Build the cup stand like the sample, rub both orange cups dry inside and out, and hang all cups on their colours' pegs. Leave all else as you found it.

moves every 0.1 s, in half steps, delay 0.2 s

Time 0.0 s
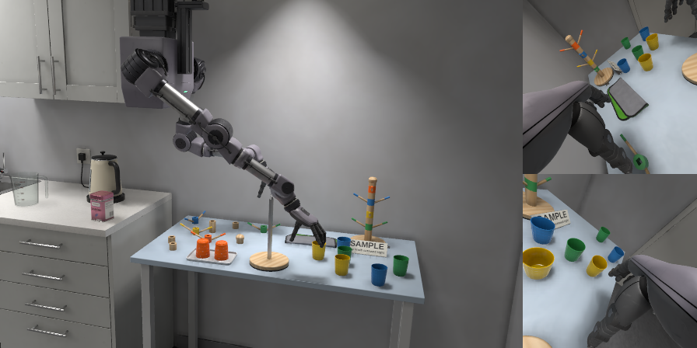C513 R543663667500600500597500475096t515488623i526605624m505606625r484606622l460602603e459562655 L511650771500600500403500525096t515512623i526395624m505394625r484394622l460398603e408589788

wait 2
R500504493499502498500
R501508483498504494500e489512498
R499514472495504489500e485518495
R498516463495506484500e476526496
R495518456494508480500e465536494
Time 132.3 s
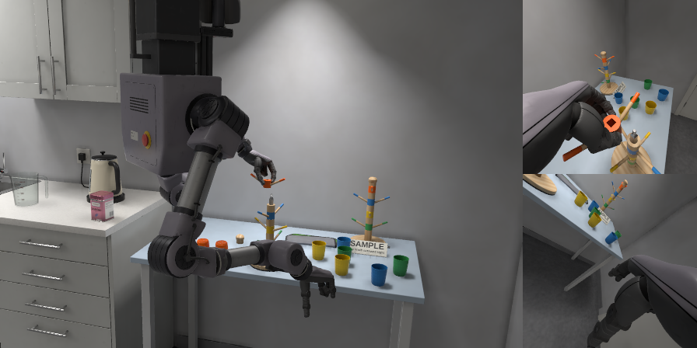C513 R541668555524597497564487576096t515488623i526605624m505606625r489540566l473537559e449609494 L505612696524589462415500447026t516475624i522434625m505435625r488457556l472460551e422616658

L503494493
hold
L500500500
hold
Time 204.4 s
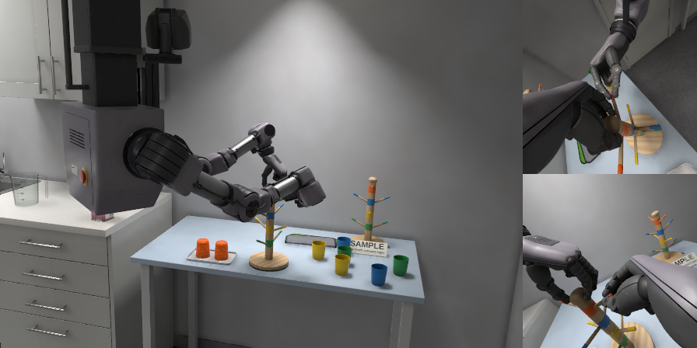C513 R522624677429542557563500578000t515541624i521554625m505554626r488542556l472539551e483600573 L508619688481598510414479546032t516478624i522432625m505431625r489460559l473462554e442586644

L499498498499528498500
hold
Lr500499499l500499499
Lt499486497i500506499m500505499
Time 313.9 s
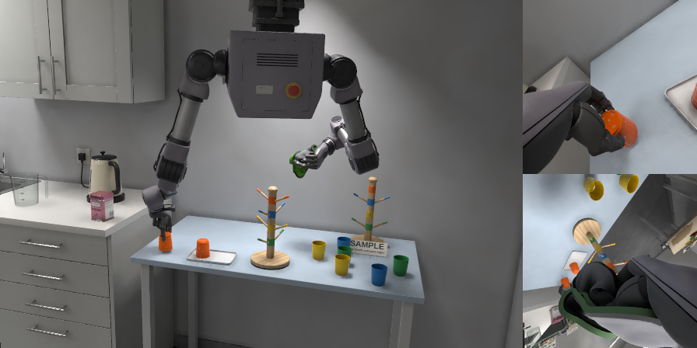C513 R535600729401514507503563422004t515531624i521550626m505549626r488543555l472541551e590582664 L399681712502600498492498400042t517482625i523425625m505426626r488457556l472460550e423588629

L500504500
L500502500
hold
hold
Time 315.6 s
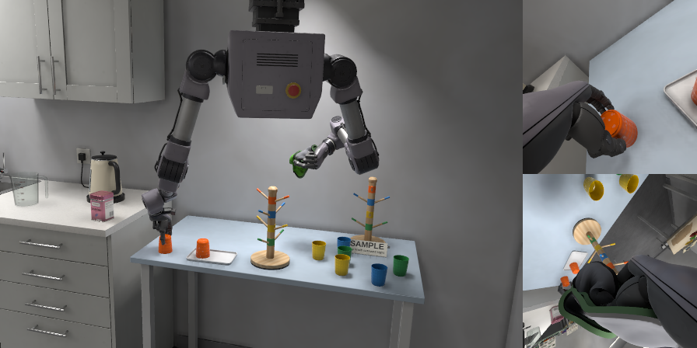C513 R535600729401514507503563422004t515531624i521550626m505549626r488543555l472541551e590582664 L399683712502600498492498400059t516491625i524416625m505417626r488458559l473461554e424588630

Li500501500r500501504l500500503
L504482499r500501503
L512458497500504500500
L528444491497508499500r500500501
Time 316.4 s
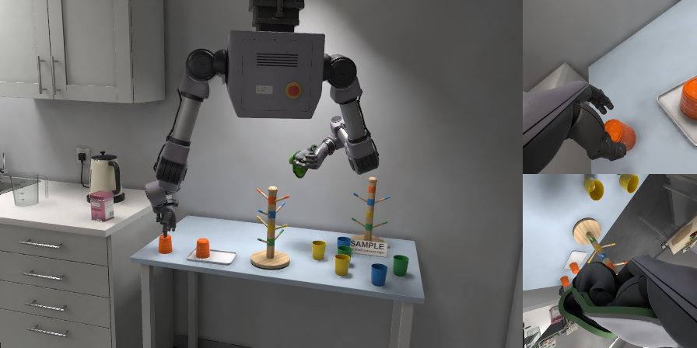C513 R535600729401514507503563422004t515531624i521550626m505549626r488543555l472541551e590582664 L406671710501600496486496401064t515493624i524414625m505414625r489460566l473463559e427588618

L611490469495526503500
L600500471495524503500
L588504474497520502500
L559506481496514501500
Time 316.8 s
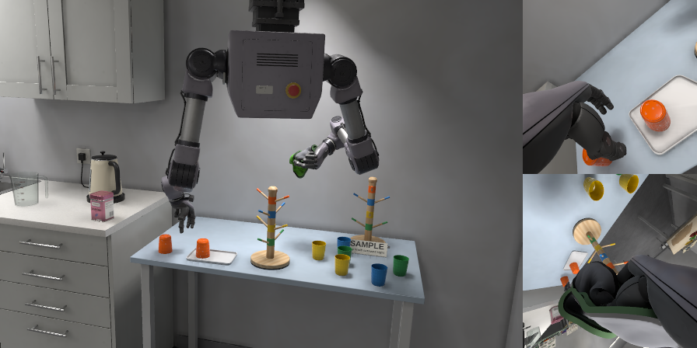C513 R535600729401514507503563422004t515531624i521550626m505549626r488543555l472541551e590582664 L430667703497600492466491406064t515493624i524414625m505414625r489460566l473463559e442589612

L539506487497510499500
L519504497
L509502499
hold
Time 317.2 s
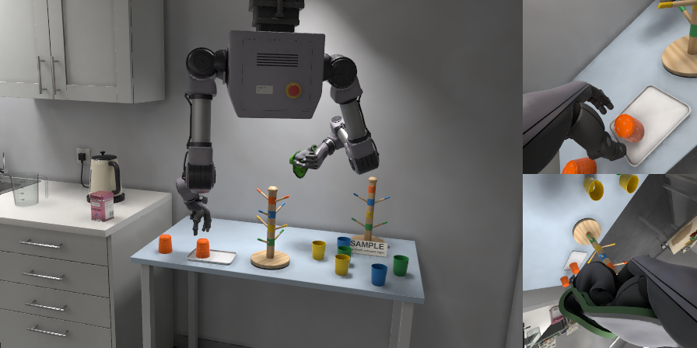C513 R535600729401514507503563422004t515531624i521550626m505549626r488543555l472541551e590582664 L439668700496599491459490409064t515493624i524414625m505414625r489460566l473463559e450589611

hold
L500500500
hold
hold
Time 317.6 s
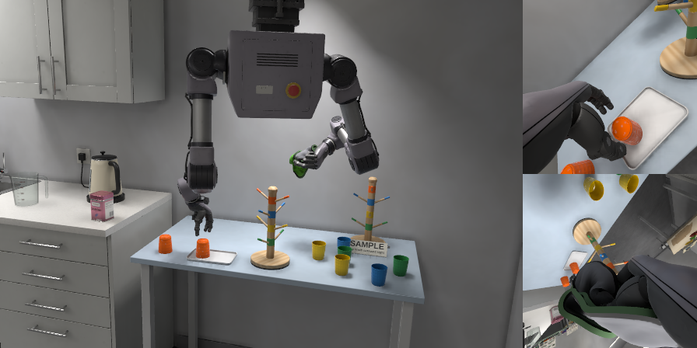C513 R535600729401514507503563422004t515531624i521550626m505549626r488543555l472541551e590582664 L440668700496599491459490409064t515493624i524414625m505414625r489460566l473463559e450589611

hold
L501514502t500498500i500503500m500503500
L502528503t500496500i500502500m500502500
L502540506t500486499i500506500m500506499r500500498l500499498
L501542504t500498500i500501500m500501500r500501500l500500501
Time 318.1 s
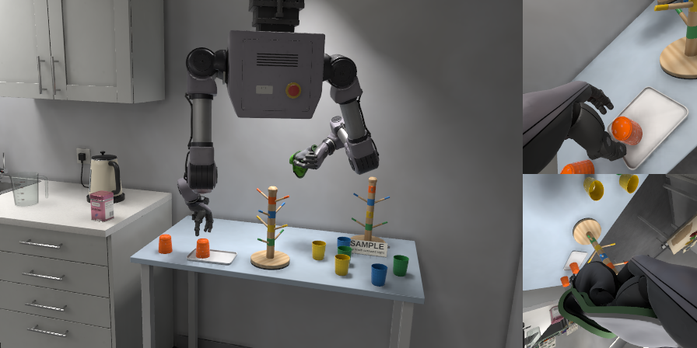C513 R535600729401514507503563422004t515531624i521550626m505549626r488543555l472541551e590582664 L440670700496599491459490409062t515492624i524415625m505415625r489460566l473463559e450590613

L500538500l500500501
L500532500r500500501
L500524500t500503500
L500514500
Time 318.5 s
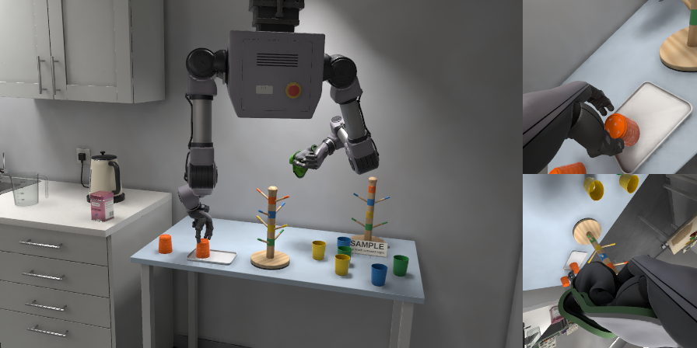C513 R535600729401514507503563422004t515531624i521550626m505549626r488543555l472541551e590582664 L440678701496599491459490409056t515488624i524417625m505417625r489461566l473463560e450590617

hold
L500502500
hold
hold
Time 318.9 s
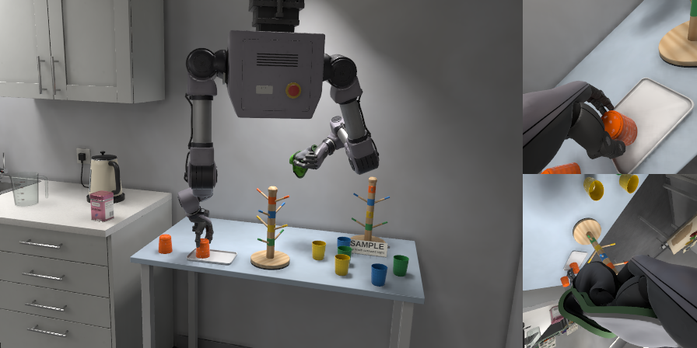C513 R535600729401514507503563422004t515531624i521550626m505549626r488543555l472541551e590582664 L440681701496599491459490409058t515490624i524417625m505417625r489460566l473462560e450590618

hold
hold
hold
L501500497
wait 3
Lt500498500i500502500m500502500
L500502500t500495500i500505500m500505500
L500504500
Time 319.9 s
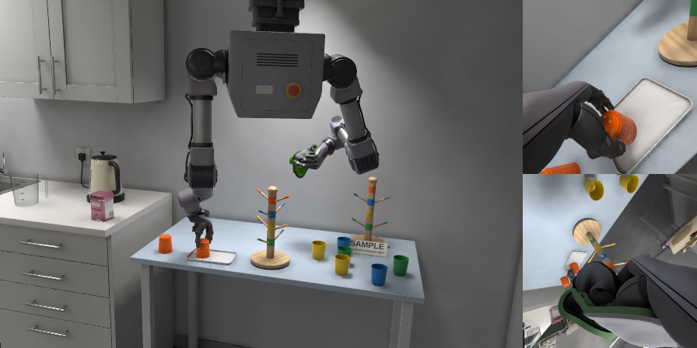C513 R535600729401514507503563422004t515531624i521550626m505549626r488543555l472541551e590582664 L440681700496599491459490409057t515489624i524417625m505417625r489460566l473462560e450590617

L500504500t500495500i500505500m500505500
Lt500496500i500505500m500505500
Lt500496500i500505500m500505500
Lt500499500i500501500m500501500
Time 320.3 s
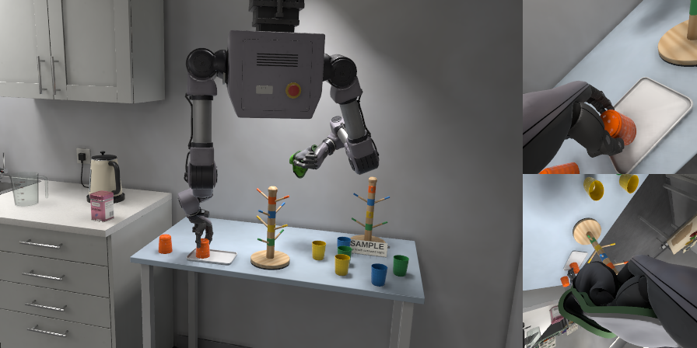C513 R535600729401514507503563422004t515531624i521550626m505549626r488543555l472541551e590582664 L440682700496599491459490409047t515485624i523423625m505423625r489460566l473462560e450590618

Lt501488498i500504499m500504499r500500499l500500498
Lt502477495i499509498m500508497r500500497
Lt502470493i499514497m500513496l500500497
Lt502473493r500500497
Lt502472493i499516497m500515496r500500497l500500498
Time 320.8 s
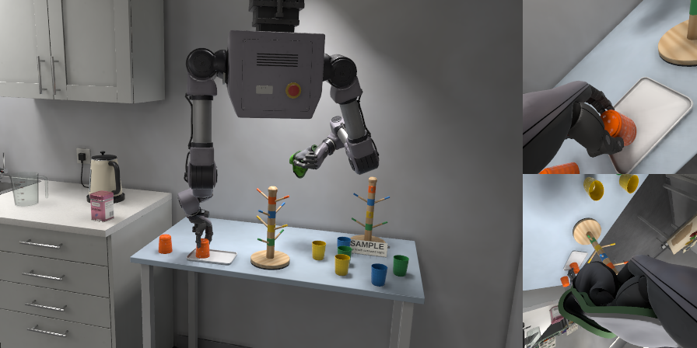C513 R535600729401514507503563422004t515531624i521550626m505549626r488543555l472541551e590582664 L440682700496599491459490409043t515482624i523424625m505424625r489460564l473462558e450590618

Ll500500498
Lr500500497l500500498
Lr500499497l500500498
R502498499501498502500 L500498500
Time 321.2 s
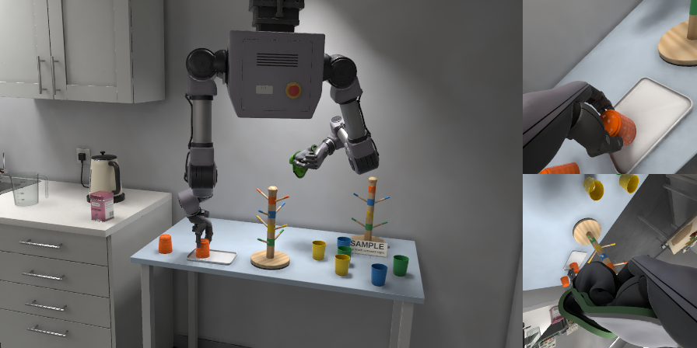C513 R535600729401514507503563422004t515531624i521550626m505549626r488543555l472541551e590582664 L440682700496600491459490409043t514482624i523425625m505424625r489460561l473462556e450590618

R507492493512494507500 L500482500r500499497l500499498
R516486487525492512500 L501462502
R522478479535488518500 L504448502
R525472476545486521500 L507440507498496497500r500499499l500499498
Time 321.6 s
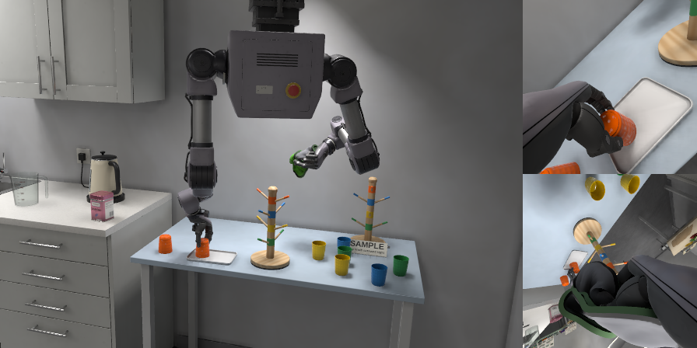C513 R536599728401510505503567426004t515531624i521550626m505549626r488543555l472541551e594581662 L440679701496600491459490409043t514482624i523425625m505425625r488459557l473462553e450590616

R524466475550482525500 L512440518495492492500
R520462472551480527500 L520446530491488487500
R516460473551480524500 L528458539490484480500
R511458474551480524500 L533464548486480475500
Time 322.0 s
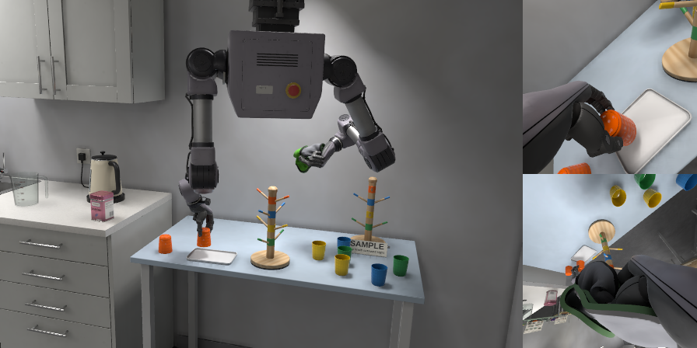C513 R541592723400494495497587451004t516530625i521550626m505548626r488543555l472541551e607575655 L442667703501599488462489408043t514482624i523425625m505425625r488458556l472461551e452590615

R507458474552480526500m500494497 L537468553484478475500
R504458476552480526500 L537470553484478475500
R500458478553480523500 L535472551483478473500t504471493r500499500l500499500
R499458479553478523500 L533470550481478474500
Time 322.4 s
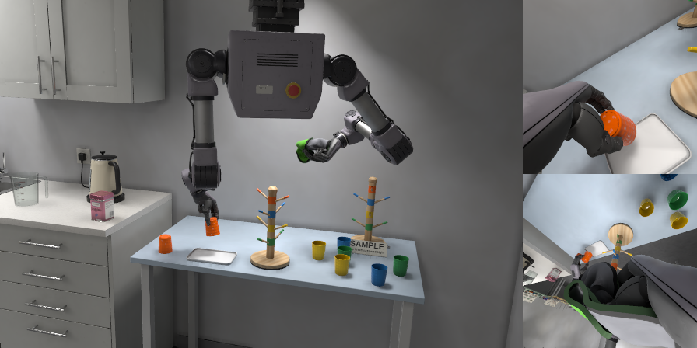C513 R543583716405482476486598485003t516530625i521550626m505548626r488543555l472541551e619566651 L450660713519596480474485405043t514482624i523425625m505425625r488458556l472461551e453591626

R497460481553478523500 L534470552481480474500
R496462483555480522500 L534470549479480475500
R496464486555480522500 L531472547478480476500
R495466489553482523500 L528472546478482476500
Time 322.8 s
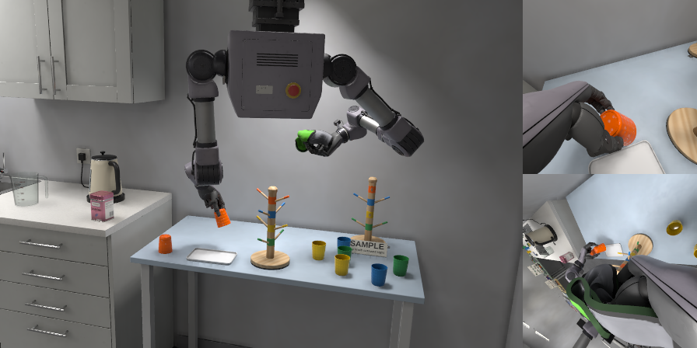C513 R543574711413481455469593519003t517530625i521550626m505547626r488543555l472541551e625559650 L458653723540587472485476404043t515482624i523425625m505425625r488457556l472460551e453591638

R496468493555482522500 L526472547476482478500
R497472495555482522500 L525472546476482478500
R497474499556484521500 L524470544474482479500
R497478502556486521500 L522472541474482479500
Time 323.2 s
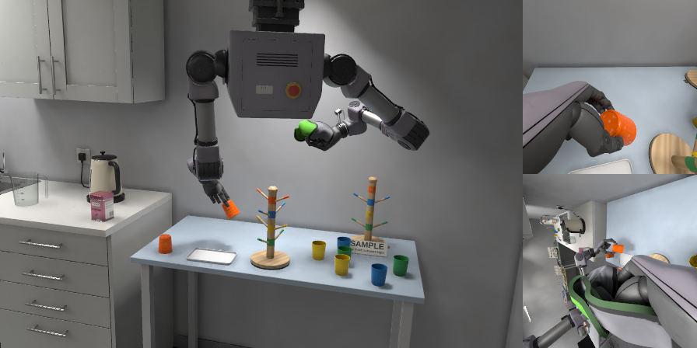C513 R542567708423489437452574547003t517531625i521550625m505547626r488543555l472541551e628556652 L465647732558573465493462408043t515482624i523425625m505425625r488457556l472460551e452589650

R498480504558484520500 L523472540472482480500
R498482508558484520500 L521472539472484480500
R498484511555486519500 L518472536472484482500
R498488516555488519500 L515474533472484482500
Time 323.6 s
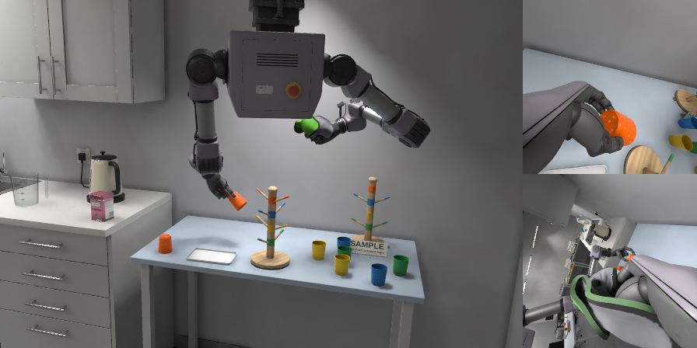C513 R542564709431507428437543564003t518531625i521550625m505547626r488543555l472541551e628555654 L470640740573556461497445416043t515482624i523425625m505425625r488457556l472460551e450585662

R499490517557488518500 L516474532472484482500
R499492520557490518500 L515474531470484484500
R500496522559490517500 L517472530470484484500
R500498526559490517500 L515474526470486484500
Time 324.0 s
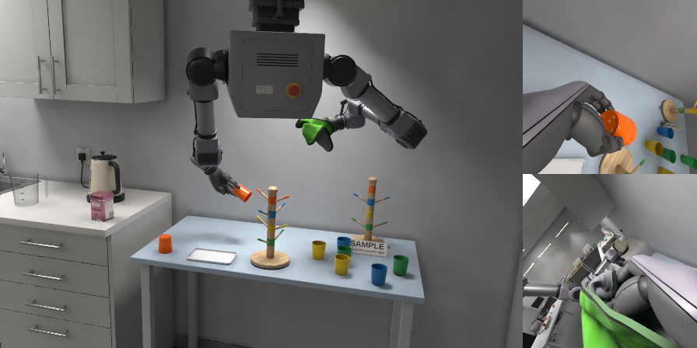C513 R542562712436527429427506568003t518531625i521550626m505547626r488543555l472541551e626557657 L474634747584537460497430429043t515482624i523425625m505425625r488457556l472460551e448580672

R500500529559490517500 L514474525469486485500
R499502532559492517500 L514472525469486485500
R497506533558492515500 L516472521470486486500
R499510534558492515500 L516474518468486487500
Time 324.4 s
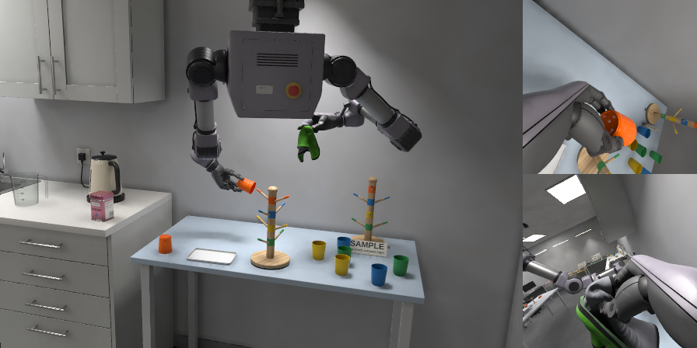C513 R542562718436548440424470558002t518531624i521550626m505547626r488543555l472541551e622561660 L477628753591518463495416446043t515482624i523425625m505425625r488457556l472460551e447575680

R497512535559494514500 L518474517468486487500
R496516538559494514500 L520474516467488486500
R495518539559494514500 L522474512467488486500
R493522540559494514500 L522472512466490489500
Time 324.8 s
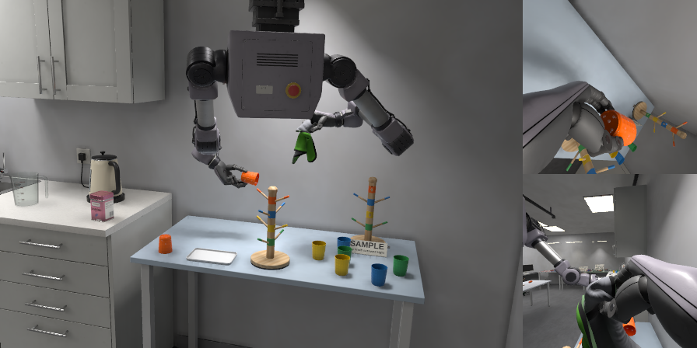C513 R541565726432562460427442535002t518531624i521550626m505547626r488543555l472541551e616565664 L481621757596501470491406466043t515482624i523425625m505425625r488457556l472460551e446570686

R493526540559496514500 L525474510466490489500
R491530542561496513500 L530472509465492490500
R489534538561496513500 L531474504465494490500
R488538536560496511500 L534474501466494491500
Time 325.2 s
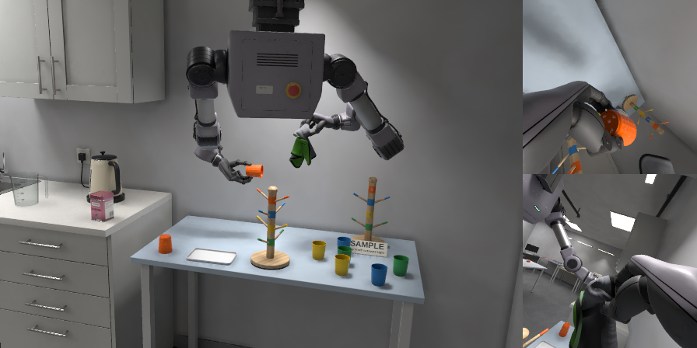C513 R540570736426566485433426504002t518531624i521550626m505547626r488543555l472541551e609570668 L486615760597486480483402490043t515482624i523425625m505425625r488457556l472460551e447565691

R487544535560498511500 L532476498468496492500
R486550533561498513500t498512497m500495497 L531478499472498494500
R482558528561498513500t498511497 L522486497481498496500
R481562522560498511500t498512497 L515492497488498496500
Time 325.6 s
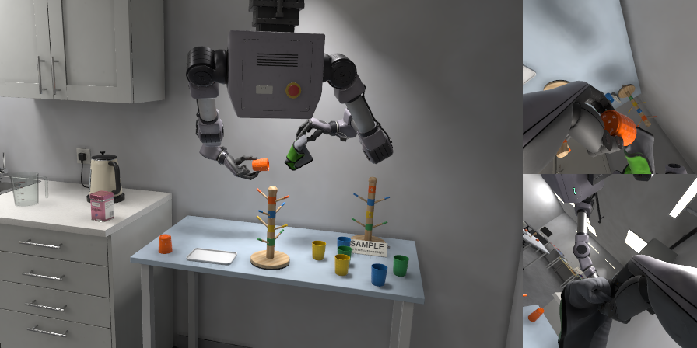C513 R536580745420558514441427465002t518531624i521550626m505546626r488543555l472541551e600575671 L494609760596475488477404515043t515482624i523425625m505425625r488457556l472460551e449563693

R482558516553500508500t498514496i499490496m500494496 L506496498493500497500
R484552513545500507500t498516496i499489496m500493496
R489538509532500505500t499517494i499488495m500492495
R493526504521500503500t498515496i499489496m500493496
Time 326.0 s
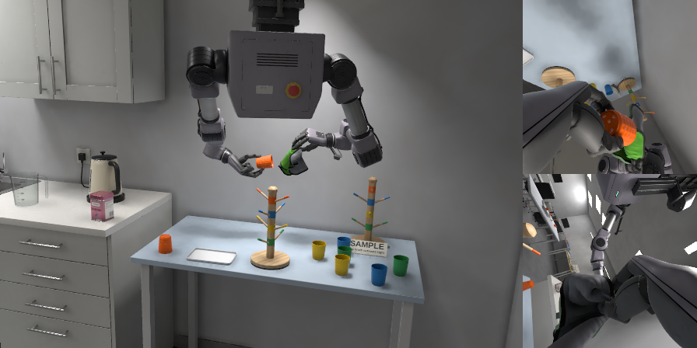C513 R533590749416544531446439442002t518532624i521550626m505546626r488543555l472541551e592578672 L496608760596473491475405520043t515482624i523425625m505425625r488457556l472460551e450562694

R497512502t498513496i499491496m500494496
R498504501504500499500t498512497i499492497m500496497 L500500500
Rt498511497i499493497 Lt502471492
hold
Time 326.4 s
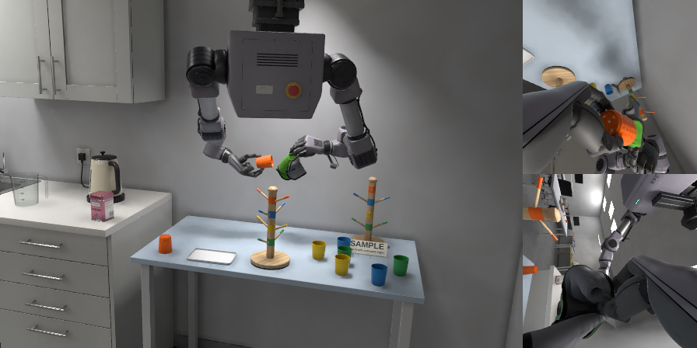C513 R531594750415538537448446434002t518531625i521549625m505546625r488543555l472541551e590579672 L496608760596473490475405520043t515482624i523425625m505425625r488457556l472460551e450562694

hold
hold
hold
hold
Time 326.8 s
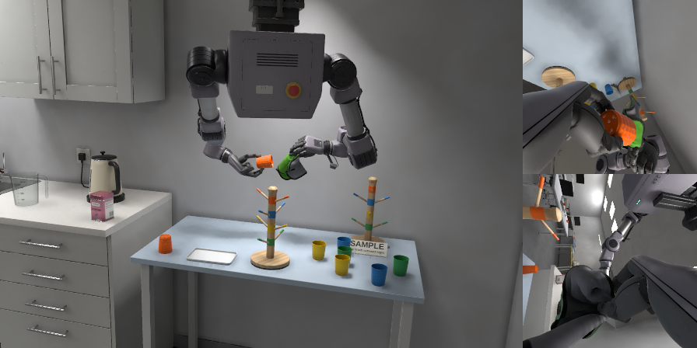C513 R531594750415538537448446434002t518531625i521549625m505546625r488543555l472541551e590579672 L496608760596473490475405520043t515482624i523425625m505424625r488457556l472460551e450562694

hold
hold
hold
hold
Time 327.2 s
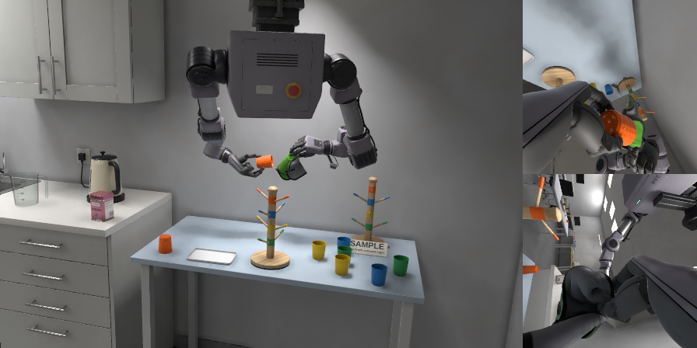C513 R531594750415538537448446434002t518531625i521549625m505546625r488543555l472541551e590579672 L496608760596473490475405520042t515482624i523425625m505424625r488457556l472460551e450562694

R490502499499498503500
R479502501499494506500
R466502503500492507500
R462502503501492504500t498512496i499492497
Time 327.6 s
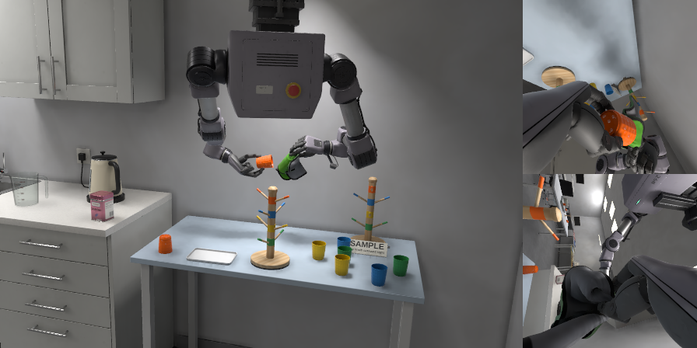C513 R530595750414537536449446434002t518531625i521549625m505546625r488543555l472541551e588580673 L496608760596473490475405520042t515482624i523425625m505424625r488457556l472460551e450562694

R459504503501492504500t498511497i499493498
R457506504499492506500
R457506504m500496498
R460506505498496501500
